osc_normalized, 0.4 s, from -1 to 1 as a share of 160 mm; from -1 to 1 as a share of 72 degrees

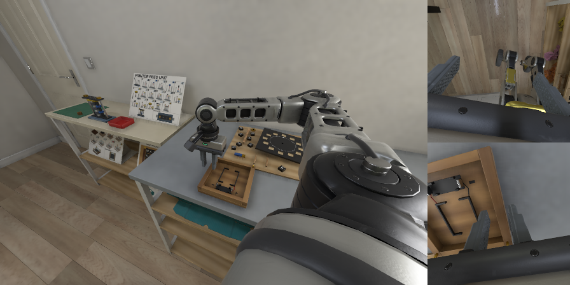R 368 -349 63, -1 0 -100, 94 33 -1, 29. L 360 279 317, 0 0 -100, 0 -100 0, 110. Base. Head -49 34. Camera 98 -67 428, 54 -62 -57, -75 -66 0

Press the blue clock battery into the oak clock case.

[-0.023, -0.138, 0.040, 0.002, -0.003, 0.159, 0.53, 0.000, 0.000, 0.000, 0.000, 0.000, 0.000, -1.00, 0.000, 0.000, 0.000, 0.000, 0.000]
